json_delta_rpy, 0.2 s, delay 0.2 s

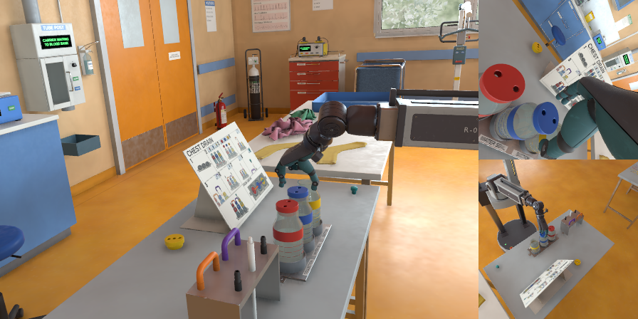R 631 147 957, 3 -29 -96, 100 10 0, 76, tips 15 2 122, 23 93 122, 6 93 123, -8 32 78, -18 32 70. Base. Camera 120 1106 1374, 56 -77 -30, -82 -57 -6

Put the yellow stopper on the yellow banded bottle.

{"arm": {"position": {"x": 0.1, "y": 0.2, "z": 3.7}}}
